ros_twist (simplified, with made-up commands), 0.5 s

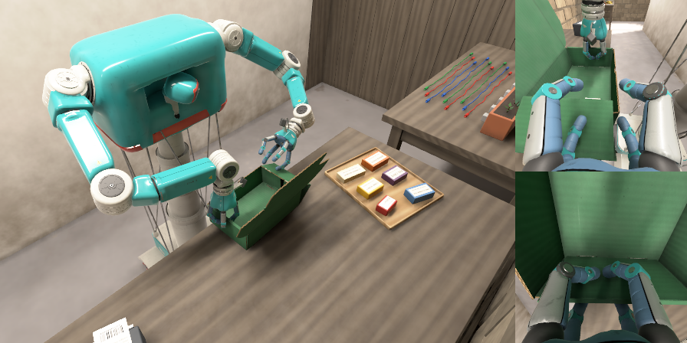R 399 -75 830, 3 -13 -99, 78 -61 10, 11, tips 0 -11 117, 12 0 119, 0 13 120, -12 0 119. L 345 184 894, 12 -93 -35, -67 -33 66, 67, tips 0 41 123, 40 0 123, 0 -40 123, -43 0 123. Base. Camera 992 -467 1676, -55 50 -67, 69 73 -2

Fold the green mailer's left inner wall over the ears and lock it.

right_twist: {linear: {x: 0.000, y: 0.000, z: 0.000}, angular: {x: 0.00, y: 0.00, z: 0.00}}
right_gripper: {position: 0.000}
right_thumb: {thumb_x: 0.000, thumb_y: 0.000, thumb_z: 0.000}
right_index: {index_x: 0.000, index_y: 0.000, index_z: 0.000}
right_middle: {middle_x: 0.000, middle_y: 0.000, middle_z: 0.000}
right_ring: {ring_x: 0.000, ring_y: 0.000, ring_z: 0.000}
left_twist: {linear: {x: -0.006, y: 0.057, z: 0.033}, angular: {x: 0.00, y: 0.00, z: 0.00}}
left_gripper: {position: 0.074}
left_thumb: {thumb_x: 0.000, thumb_y: 0.000, thumb_z: 0.000}
left_index: {index_x: 0.000, index_y: 0.000, index_z: 0.000}
left_middle: {middle_x: 0.000, middle_y: 0.001, middle_z: 0.000}
left_ring: {ring_x: 0.000, ring_y: 0.000, ring_z: 0.000}
cmd_vel: {linear: {x: 0.000, y: 0.000}, angular: {z: 0.000}}
